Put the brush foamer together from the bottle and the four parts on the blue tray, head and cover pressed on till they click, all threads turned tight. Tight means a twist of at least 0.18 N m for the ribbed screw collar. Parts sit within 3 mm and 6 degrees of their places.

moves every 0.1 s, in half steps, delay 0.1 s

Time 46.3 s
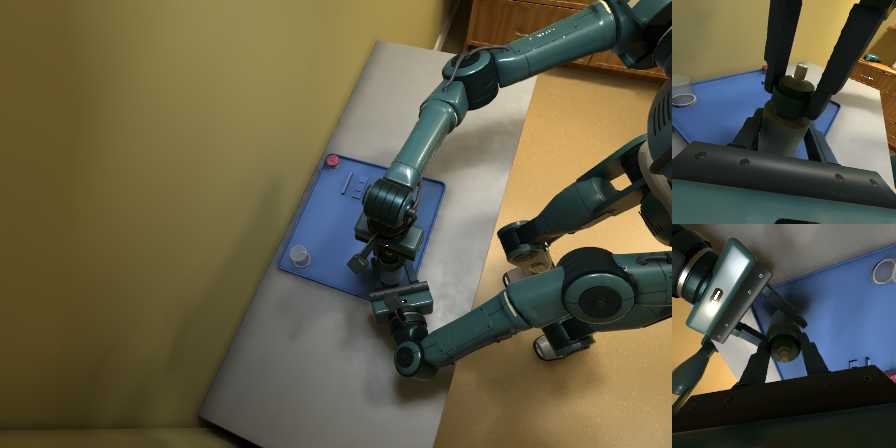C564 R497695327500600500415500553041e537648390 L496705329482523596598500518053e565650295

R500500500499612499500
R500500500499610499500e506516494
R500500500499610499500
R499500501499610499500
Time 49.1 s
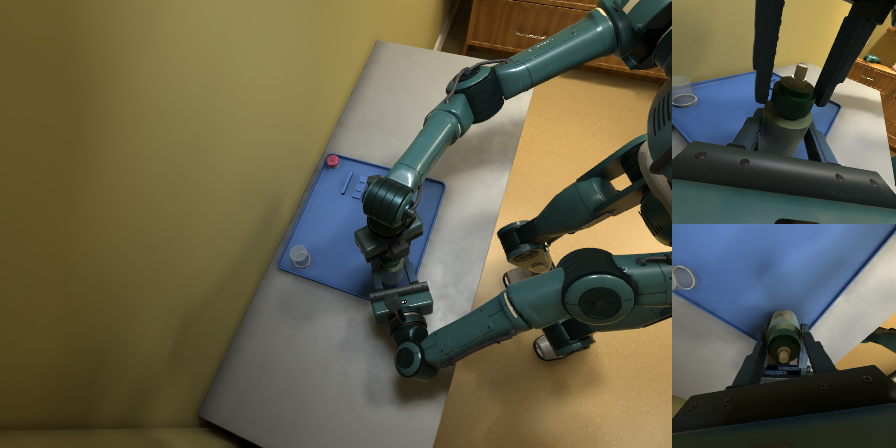C564 R497695327500600500584500554052e539655387 L496705329482522596598500519053e565651295

R500500500500386500500
R499500499500386503500
R500500500500386503500
R500500500500386500500
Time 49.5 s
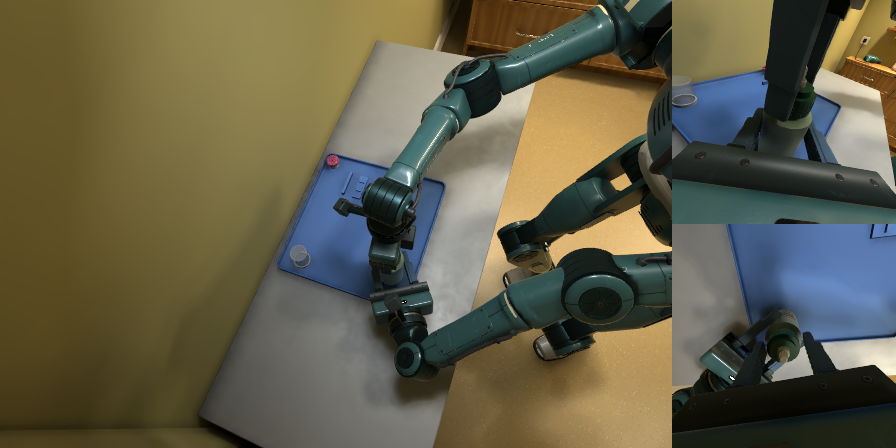C564 R497695327500600500513500599052e538652388 L496705329482522596598500519053e565651295

R501500499500388500500
R501500499501386501500
R500500500500386503500
R500500500500388500500e499494501
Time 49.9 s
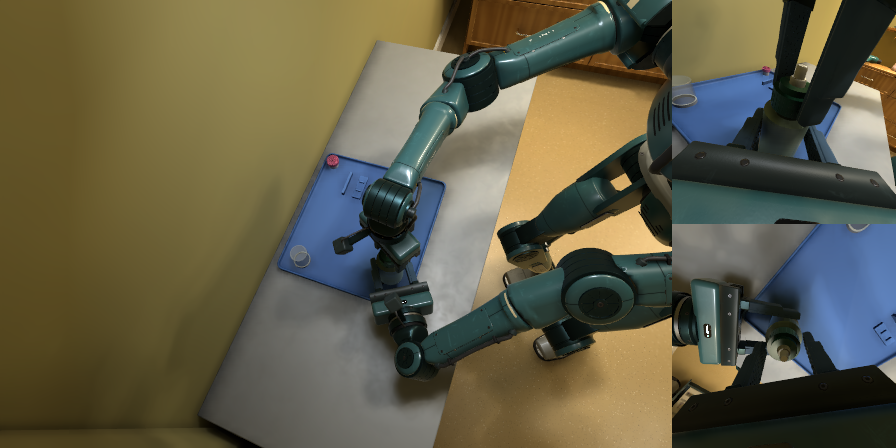C564 R497695327500600500433500574052e537649389 L496705329482522596598500519053e565651295

R500500500500386500500
R500500497500386503500
R500500500500386503500
R500500500500386500500
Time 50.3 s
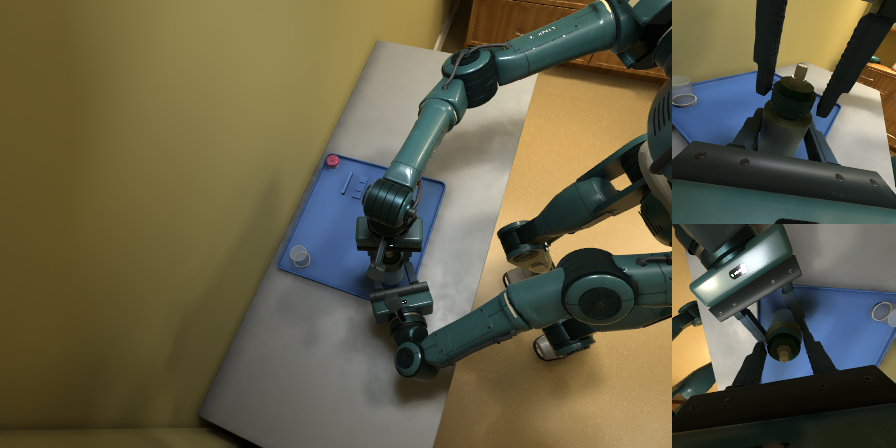C564 R497695326500600500400500497052e536647390 L496705329482522596598500519053e565651295

R500500500500386500500
R500500500501384501500
R500500500501386501500
R500500500500388500500
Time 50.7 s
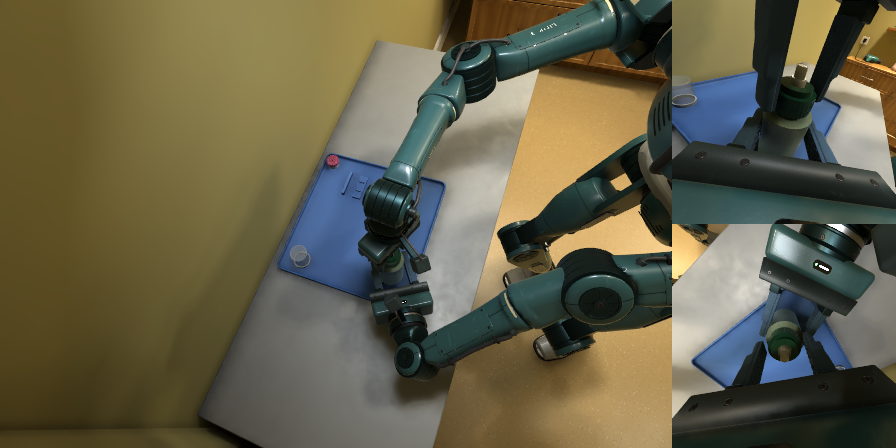C564 R497695327500600500438500422052e536644391 L496705329482522596598500519053e566651295

R500500500500386500500e500498503
R499500501500386503500
R501502501501390501500
R500500500500410500500
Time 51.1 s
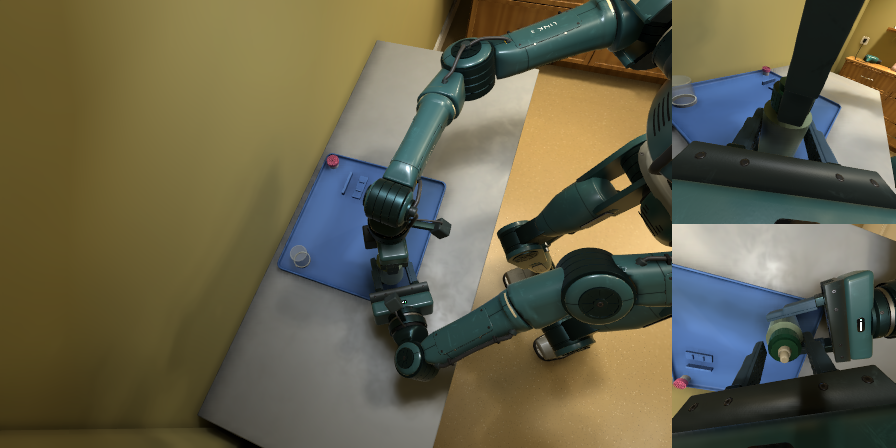C564 R497695327499600500519500402052e535643391 L496705329482522596598500519053e565651295

R500500500500436500481
R499500501500466500500
hold
hold
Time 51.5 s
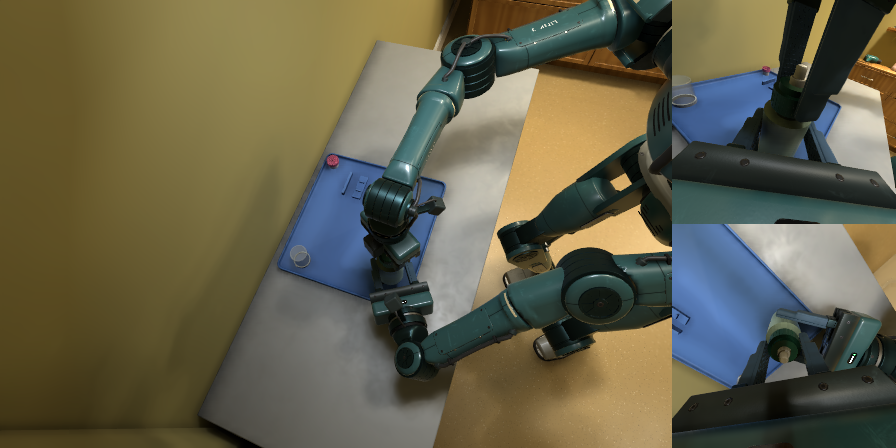C564 R497695327500600500557500418041e535642391 L496705329482522596598500519053e565651295

R499500501500504500500
R499500501500522500500
R500500500500548500500
R500500500500578500500
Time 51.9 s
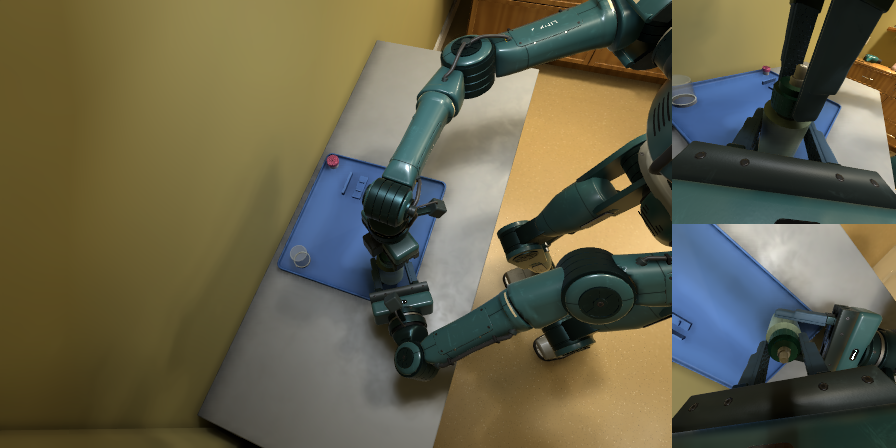C564 R497695327500600500546500411041e535642392 L496705329482522596598500519053e565650295

R500500500501600499500
R499500501501608499500
R499500501501610499500e504514496
R499500501501612499500
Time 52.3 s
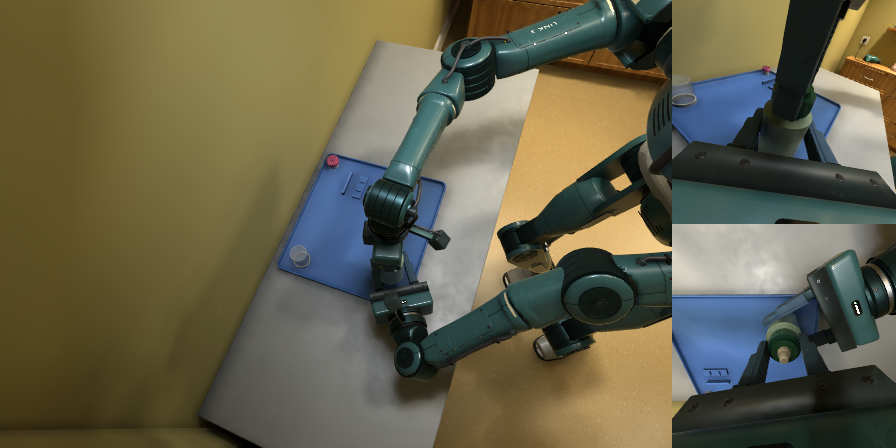C564 R497695326500600500474500403041e535643391 L496705329482522596598500519053e565650295

R499500501500610497500
R499500501499610499500
R499500501501612499500
R499500501501612499500
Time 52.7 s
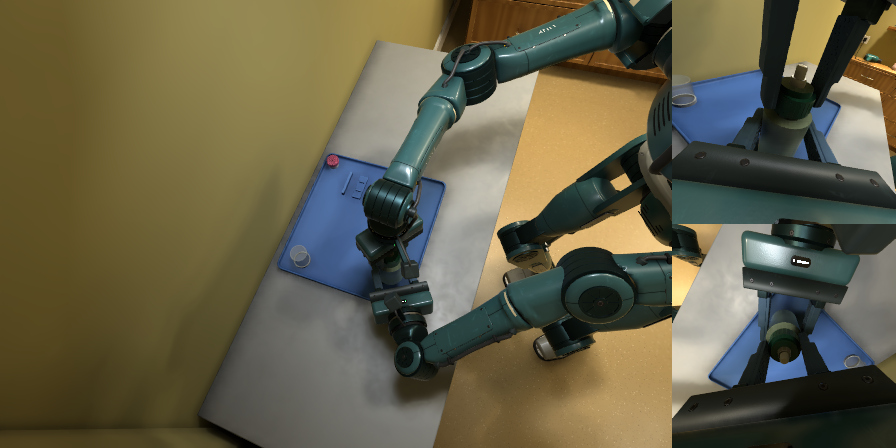C564 R497695326500600500411500455041e536646391 L496705329482523596598500518053e565650295

R500500503501610499500
R500500503499610499500
R500500503499610499500e503516494
R500500503500612497500
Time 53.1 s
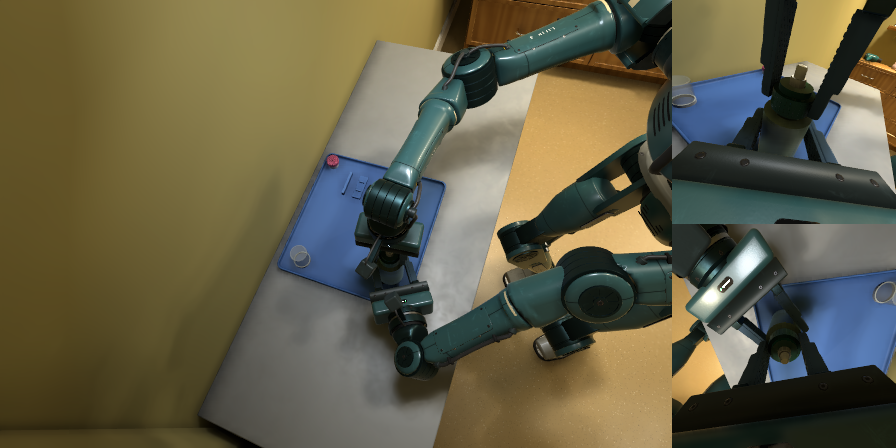C564 R497695326500600500407500537041e536647390 L496705329482523596598500518053e565650295

R500500503500610497500
R501500501500612497500
R501500501500610497500
R500500500500610497500
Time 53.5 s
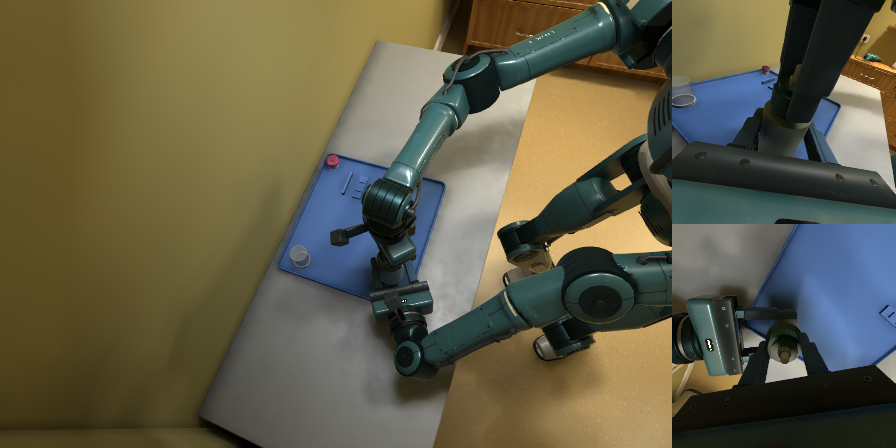C564 R496695327500600500466500594041e537650389 L496705329482523596598500518053e565650295

R500500500499610499500
R500500500499612499500
R500500500499610499500e507520493
R500498500499610499500
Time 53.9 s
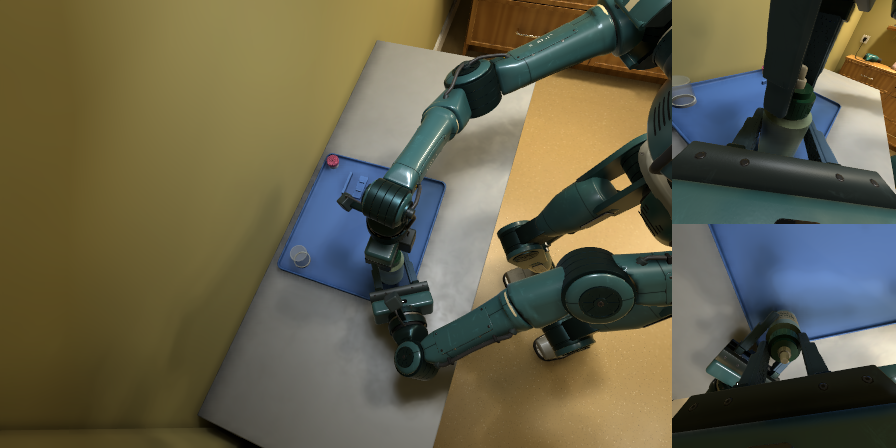C564 R497695327500600500548500588041e538652388 L496705329482523596598500518053e565650295

R500498500499608499500
R500500500500590500490
R499500499500566500500
R496500501500540500500
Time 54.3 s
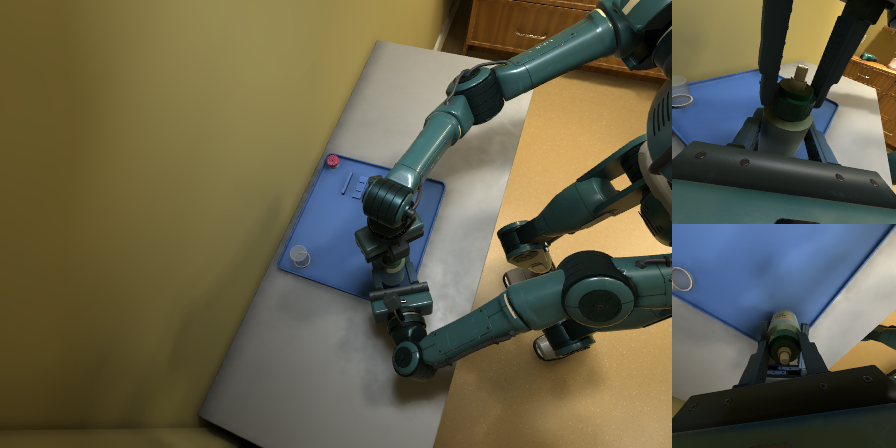C564 R497695327500600500593500537041e539656387 L497705329484523596599500516053e566651294

hold
hold
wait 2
R497500500500506503513 L497502500500494500490
hold
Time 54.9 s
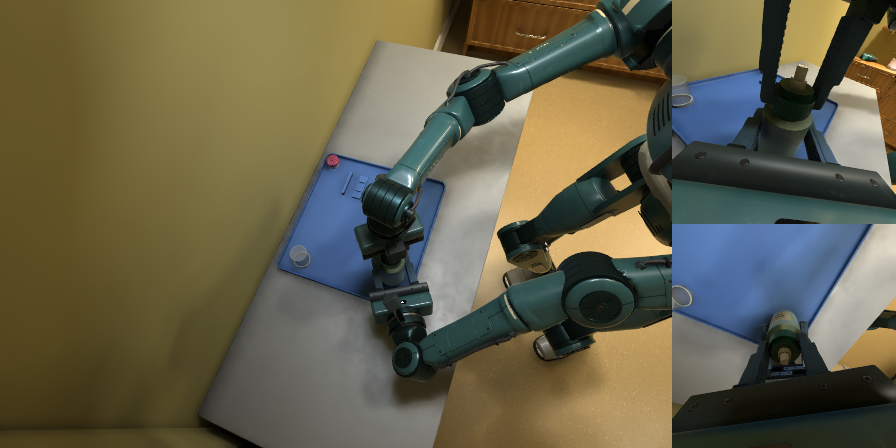C564 R497695327501600500596499529040e540656386 L497705329484523596599500516053e566651294

hold
hold
R499498501
R497492503
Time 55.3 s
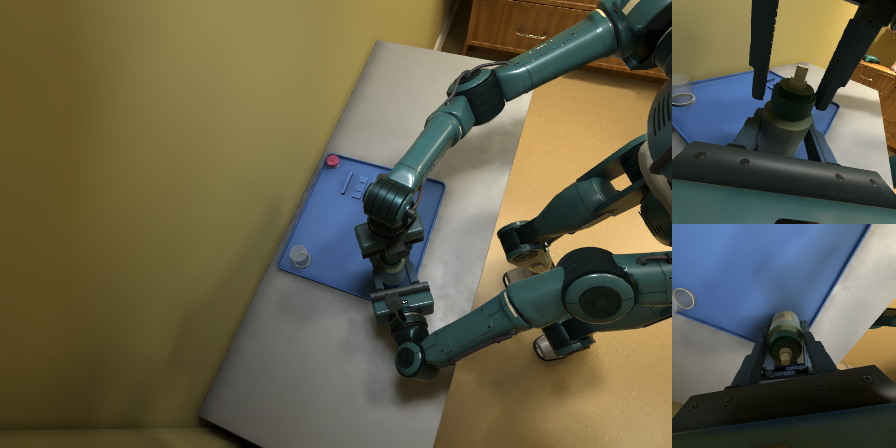C564 R497695327500600500596500527054e540656386 L497705329482522596598499518052e565650295

R493484513503498500500
R488478530507496504500
R480478553514492508484e486476534
R471482573520488511500e482464550
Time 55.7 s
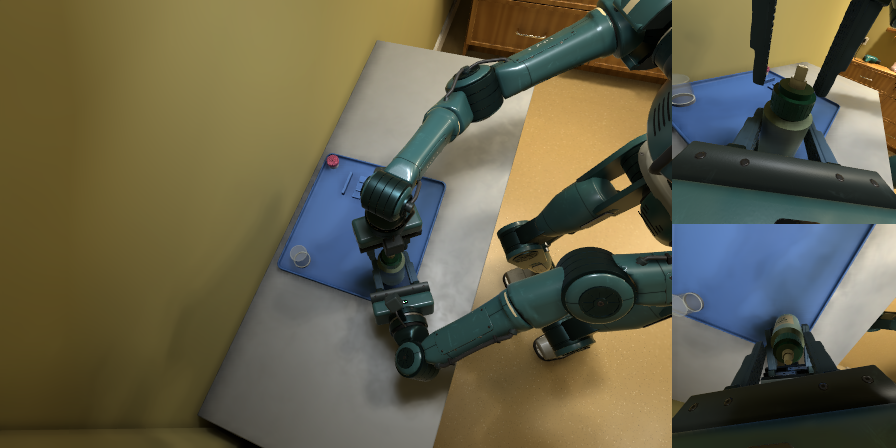C564 R495692330498600502596501528054e539655388 L497705329482522596598499518052e565650295

R464488588526486514500e482460558
R460498598530482515500e487468557
R458504601534482517500e495482554
R458508601536482515500e498492545
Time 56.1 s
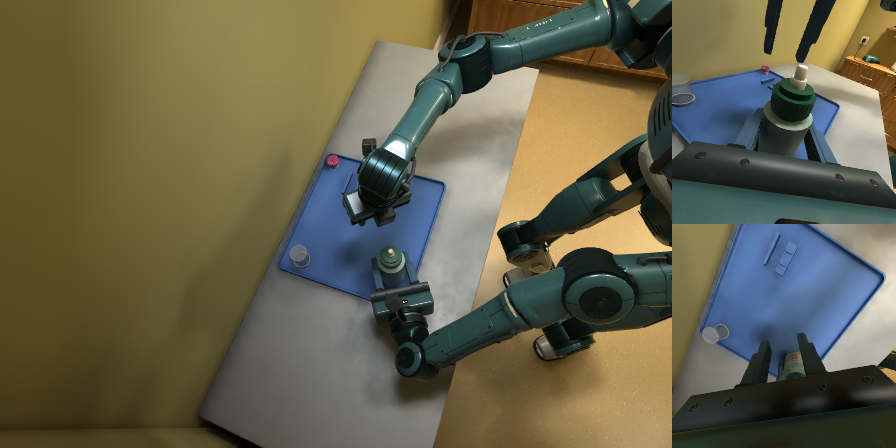C564 R488689349487597520592505539038e535647400 L497705329482522596598500518052e565650295

R459514600534484514500
R458518598531486511500
R459526594526488508500
R462534591518492507500
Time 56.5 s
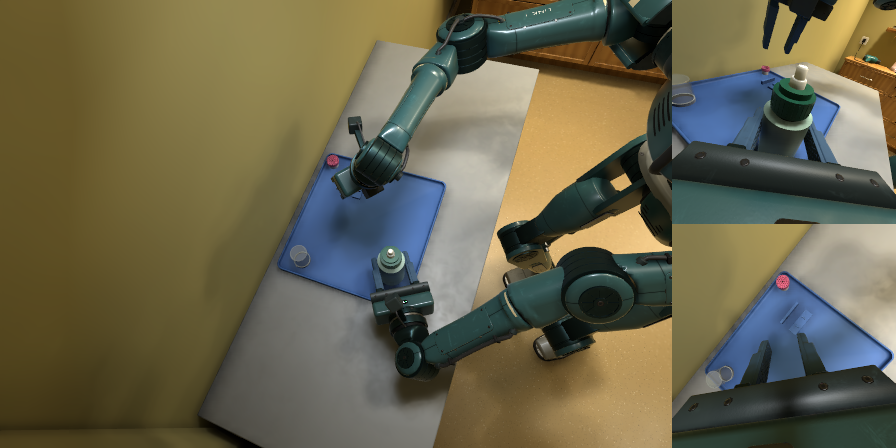C564 R479692371473587541586502551038e535646411 L497705329482522596598500518052e565650295

R466540581510496504500
R470542565504498501500
R478538546
R488530527
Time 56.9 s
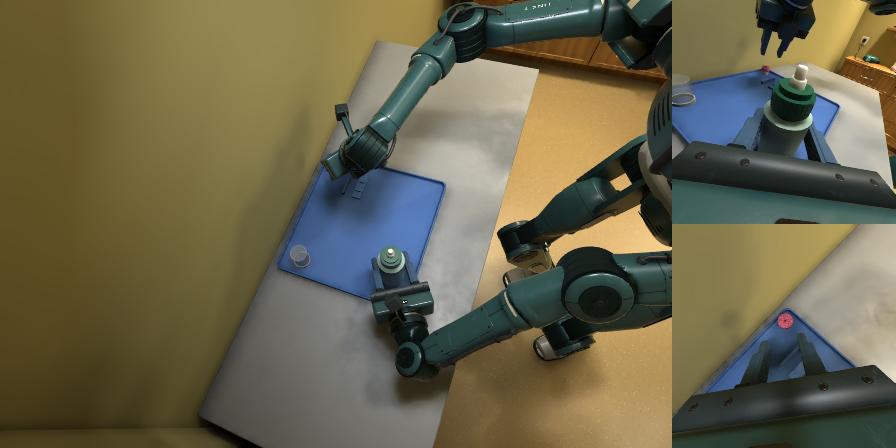C564 R471700389469582548584500555038e537648419 L497705329482522596598500518052e565650295

R493518513
hold
hold
hold
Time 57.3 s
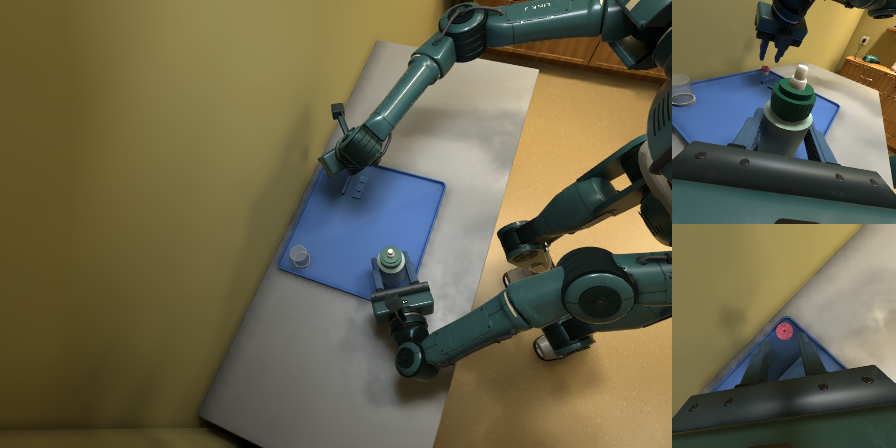C564 R469704393469582548584500555038e538650420 L497705329482522596598500518052e565650295

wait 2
R499504501
R497510506
R493518510
R490522513
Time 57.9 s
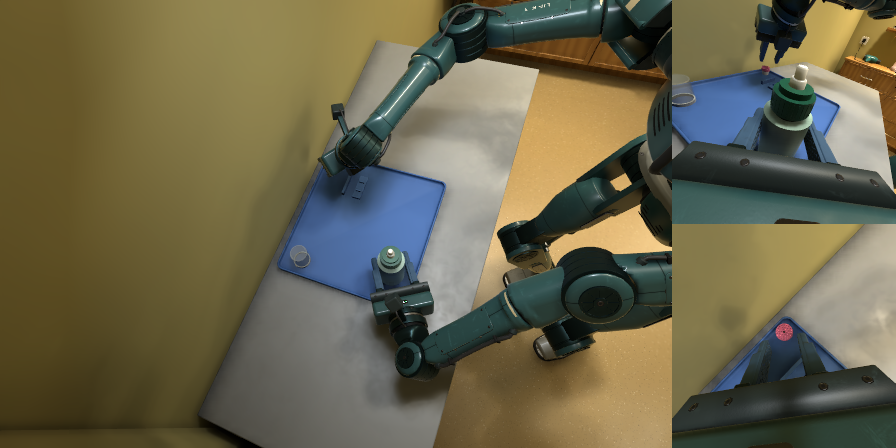C564 R469705394469582548584500555038e538650421 L497705329482522596598500518052e565650295

R489528514
R489532517
R489530517
R490524513
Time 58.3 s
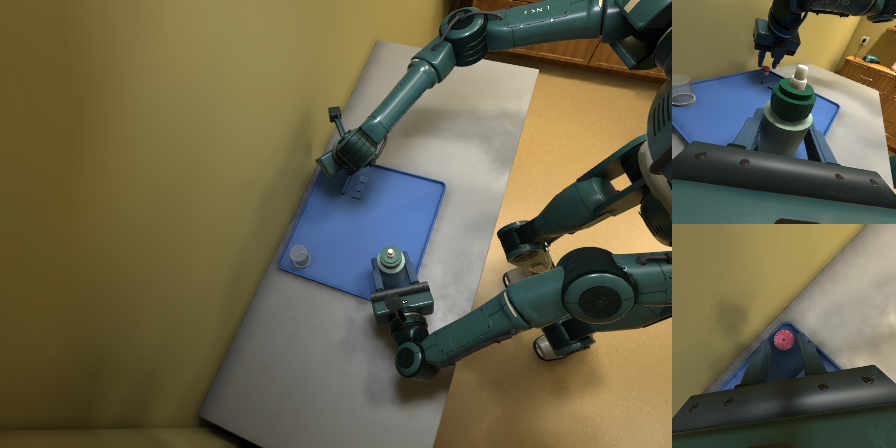C564 R467712397469582548584500555038e539652420 L497705329482522596598500518052e565650295

R492516509
R494510506
R497506503
hold
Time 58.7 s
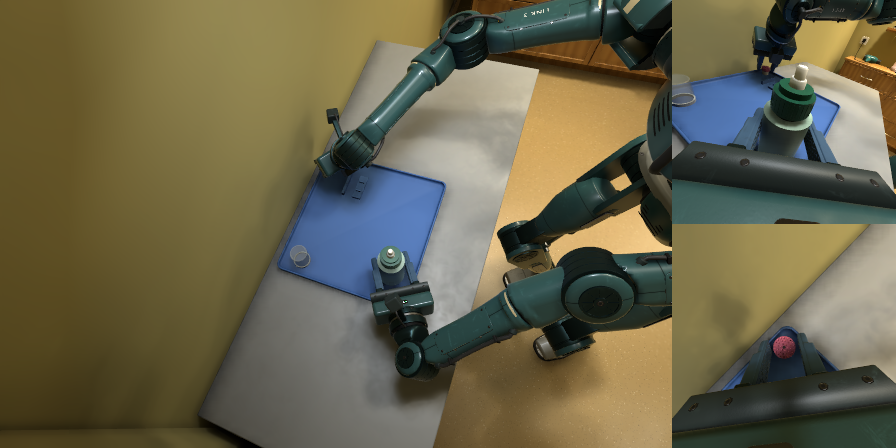C564 R465715399469582548584500555038e539653420 L497705329482522596598500518052e565650295

hold
R500500500500500500482
hold
hold
hold
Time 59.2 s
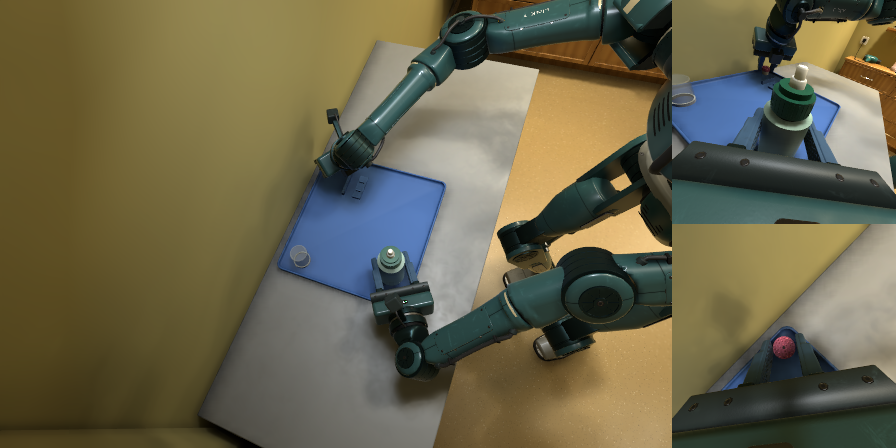C564 R465715399469582548584500555029e539654420 L497705329482522596598500518052e565650295

hold
hold
R500494497500498500500
R503484494499494499490
R507468484497486497500
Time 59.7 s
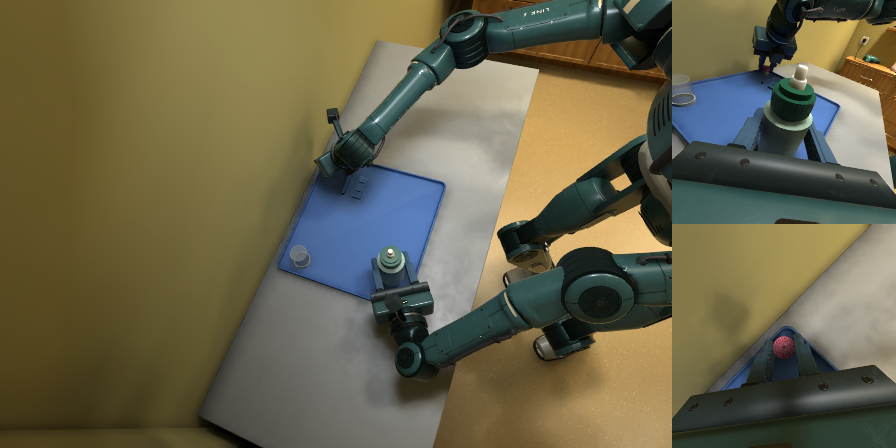C564 R466714399468582547583500556027e539653420 L497705329482522596598500518052e565650295

R512456473497478494500
R523450456496468493500
R532446442494458492500
R537448427494452492500
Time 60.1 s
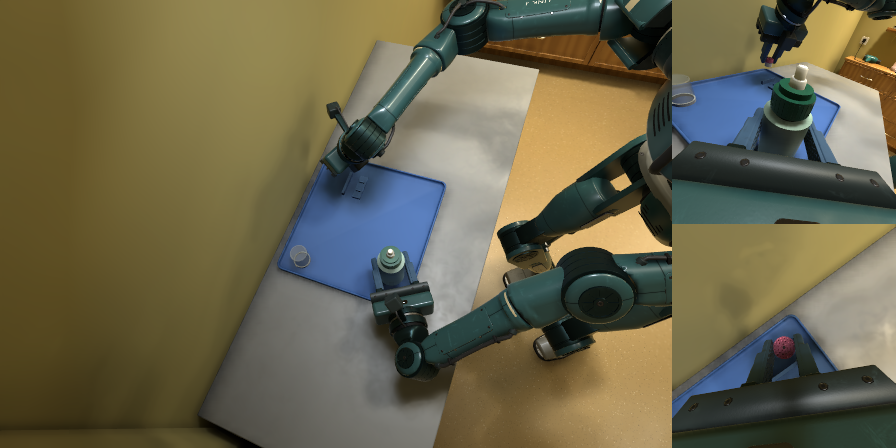C564 R469704391463585538570499571027e539650425 L497705329482522596598500518052e565650295

R544454417496450493500
R547460414496448496500
R545464413494448497500
R547466412496448499500
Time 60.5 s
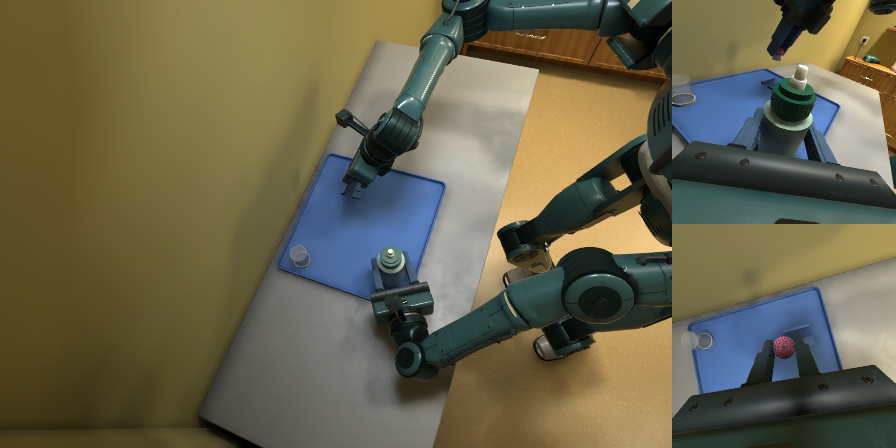C564 R479694373455588519537499593027e540646429 L497705329482522596598500518052e565650295

R548468410497448503500
R550470409497448506500e493488485
R548470410499450507500e491486480
R548470410500450508500e490488473
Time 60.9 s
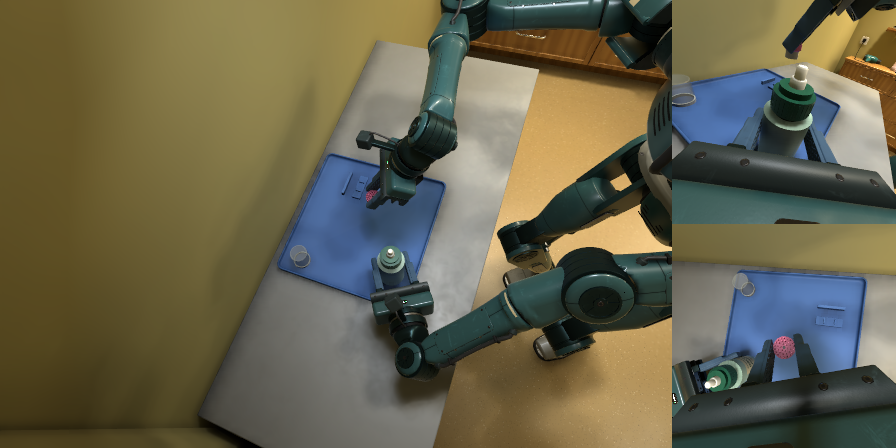C564 R490687353450586498498502600027e539644427 L497705329482522596598500518052e565650295

R550472412499454510500
R544476423497462509500
R536482434499470507500
R525488454500482506500
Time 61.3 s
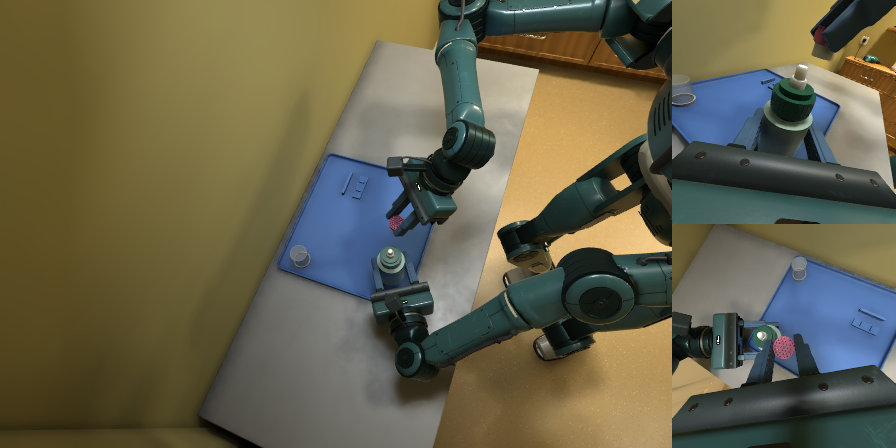C564 R500681335447583481467501594027e537642421 L497705329482522596598500518052e565650295

R515492473500490503500
R507496487
hold
hold
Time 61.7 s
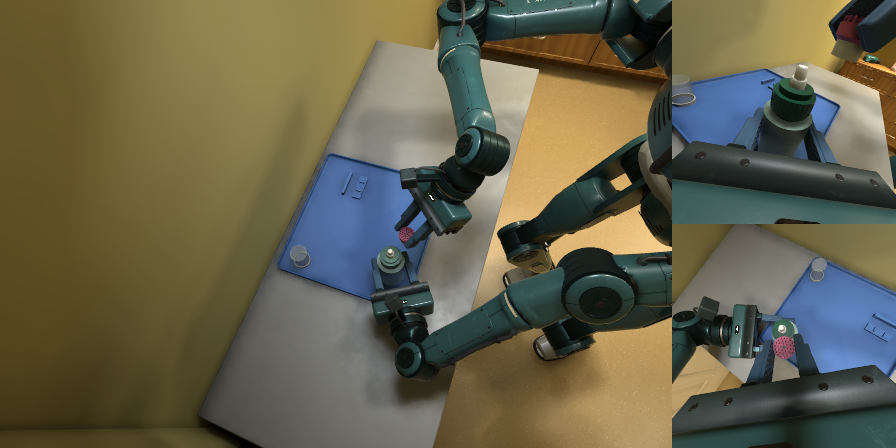C564 R503679330447582477460500592027e536641417 L497705329482522596598500518052e565650295

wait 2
R494502497
R489502494
R480500489
R473500485
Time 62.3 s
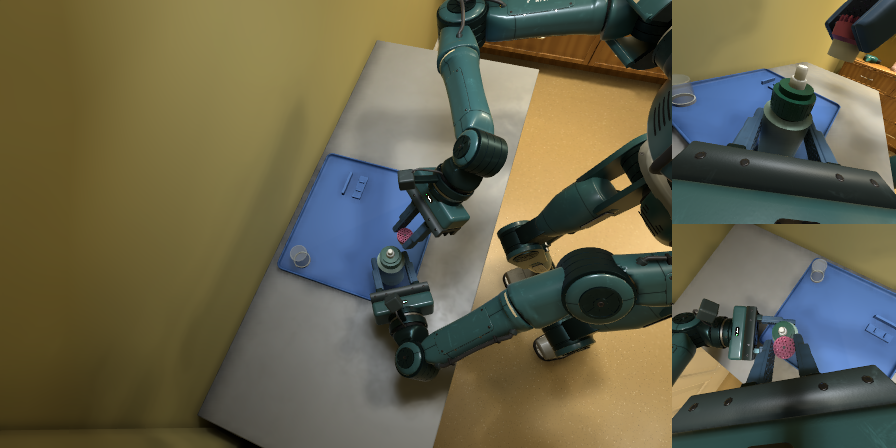C564 R502679329447582477460500592027e535642416 L497705329482522596598500518052e565650295

R473506485
R476512488
R483514492
R490516496
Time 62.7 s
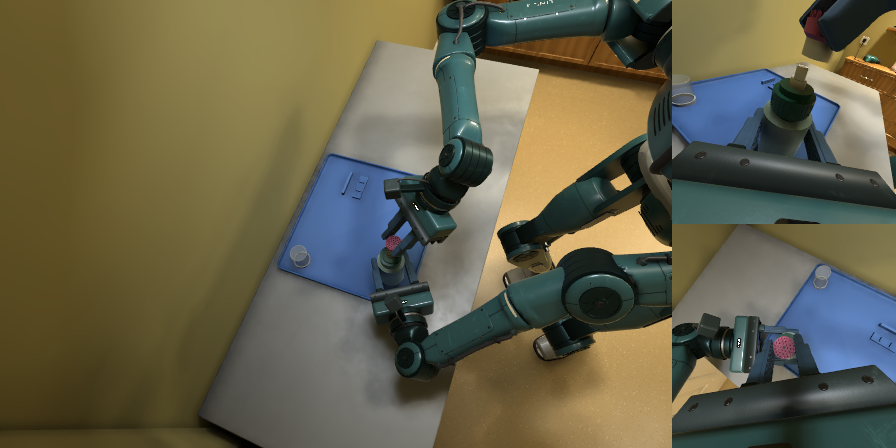C564 R496681326448582477460500592027e535642413 L497705329482522596598500518052e565650295

R496516499
R499516499
R497518500
R497522500
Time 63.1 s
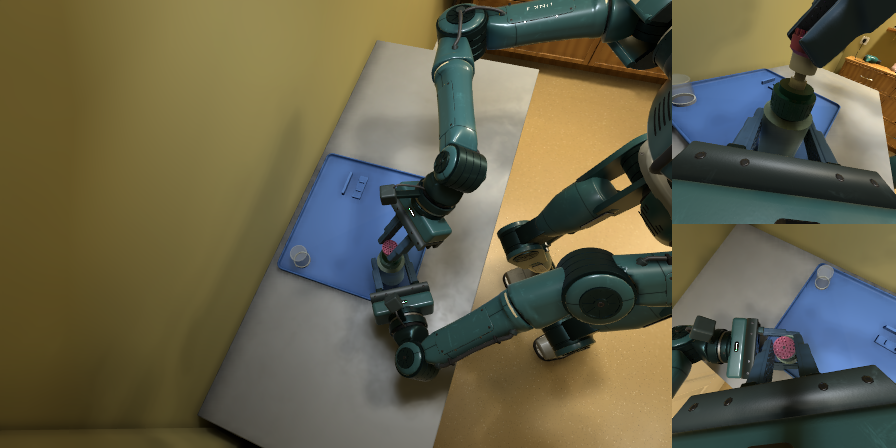C564 R495683325447582477460500592027e535643412 L497705329482522596598500519052e566651295

R497524500
R497528500
R494528500
R496524501
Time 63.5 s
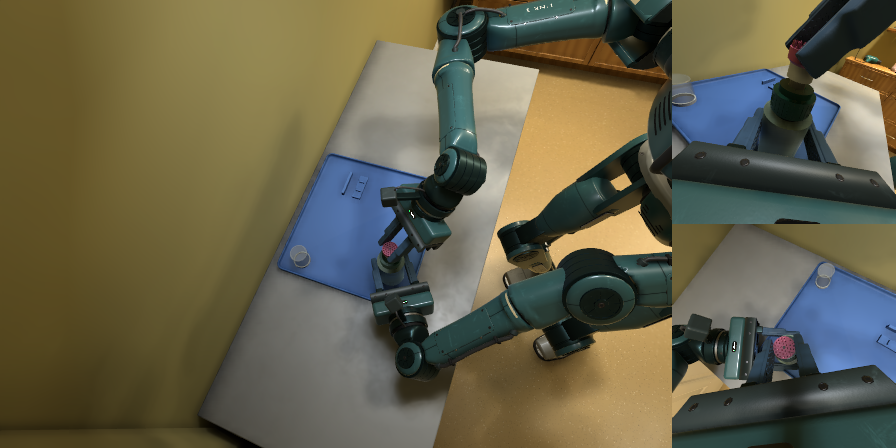C564 R495685325447581477460500592027e535644412 L497705329482522596598499519052e566651295

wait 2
R497522500
R497518500
R499510501
R499502501
R499498501
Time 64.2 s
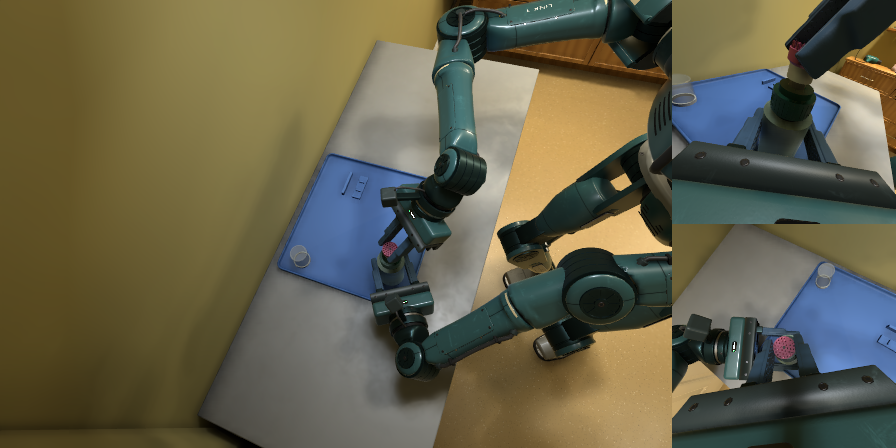C564 R495685325447582477460500592027e535644412 L497705329482522596598500519052e565651295

R499494501
hold
R500494500
hold
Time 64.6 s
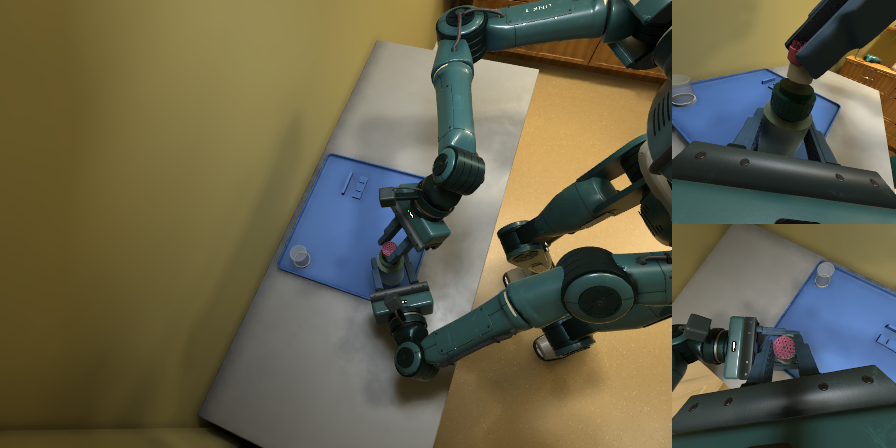C564 R495685326448582477460500592027e535644412 L496705329482523596598500518052e565650295

hold
L500502500500500500500
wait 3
R500498500
R500500500
R501500501500500500516
R501500501
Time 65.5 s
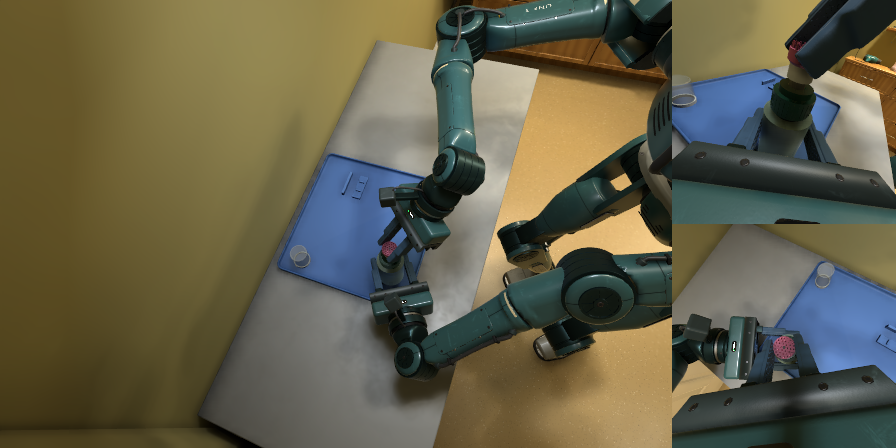C564 R495685325448582477460500592028e535644412 L496705329482522596598500518052e565650295

hold
hold
R500502500
R501494501
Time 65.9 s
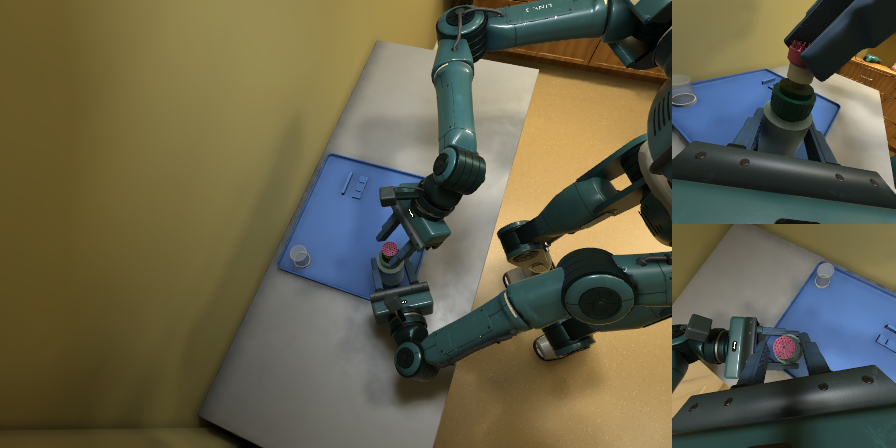C564 R495685326447582477460500592043e535644412 L496705329482522596598500519052e565650295

R501484501
R494468506499498501500
R483456512499494501519e497470514
R466458520499492501500
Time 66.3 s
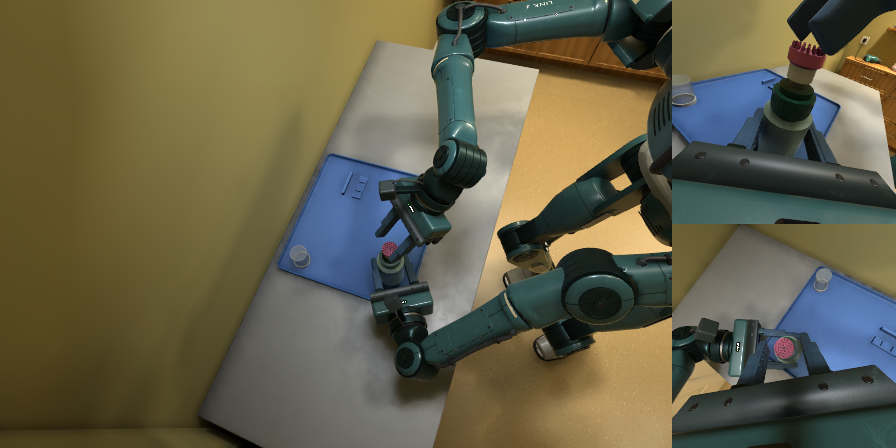C564 R494679326447582476459500591043e535642413 L496705329482522596598500519052e565650295

R447472526499490501500
R428500531500488503500
R417528534499488504500
R417554531497488503500
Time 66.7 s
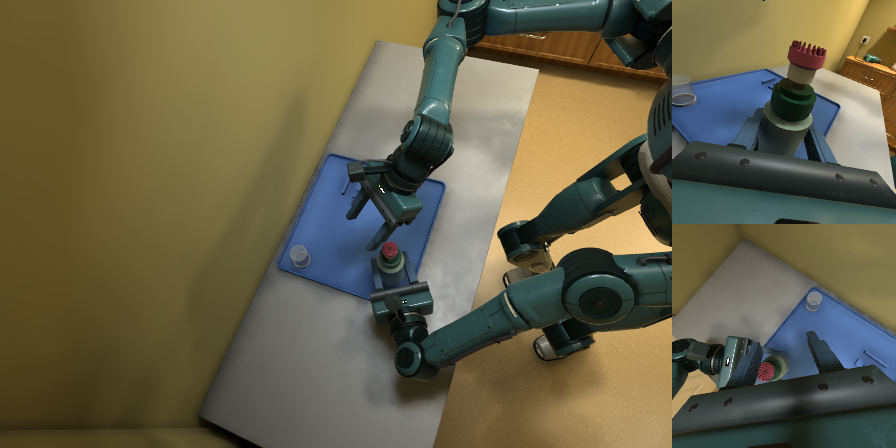C564 R481676332448581472452500588062e535638418 L496705329482522596598500519052e565650295

R420566528497488503500
R424574524499488504500
R425578519499488504500
R435574515499490504500
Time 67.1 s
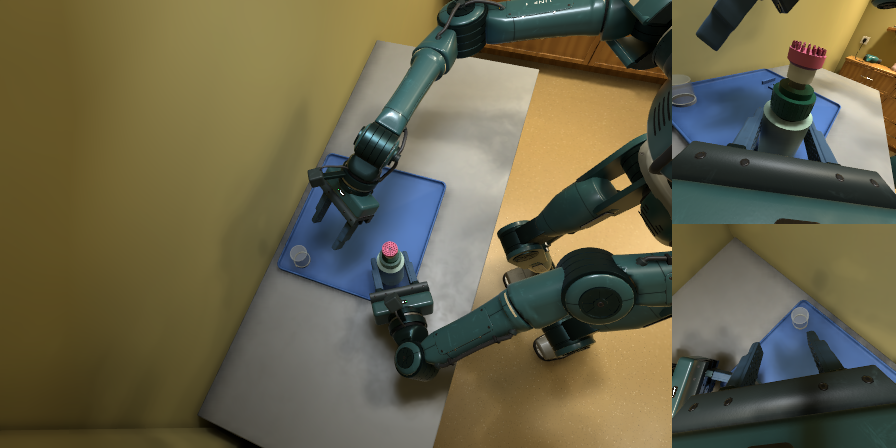C564 R464691338450579466444500583062e536645418 L496705329482522596598500519052e565650295

R446562509497494503500
R462546505499496501500
R477530500
R490514499
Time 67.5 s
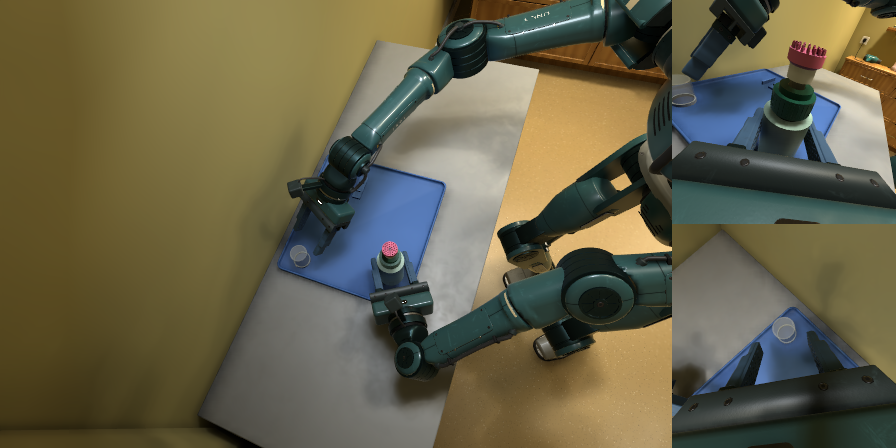C564 R453703341451579463440500580062e537650411 L496705329482522596598500518052e565650295

hold
hold
hold
R500502500
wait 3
